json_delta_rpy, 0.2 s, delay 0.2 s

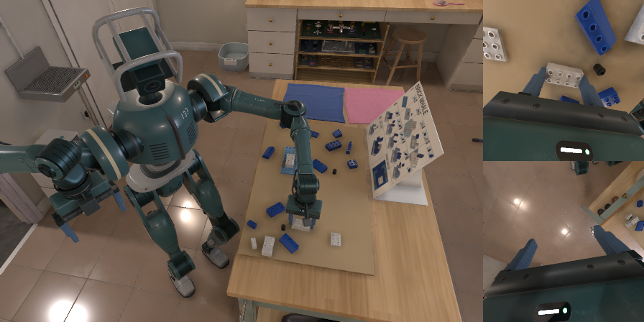R 339 -340 378, 0 0 -100, 0 100 0, 110. L 544 191 29, -1 1 -100, -86 -52 0, 63. Base. Camera 913 -365 1008, -54 45 -71, 68 74 -5

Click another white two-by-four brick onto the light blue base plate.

{"left": {"position": {"x": -4.7, "y": 4.1, "z": 11.0}, "rotation": {"roll": 0.0, "pitch": 0.0, "yaw": 1.9}, "grip": 0.48}}
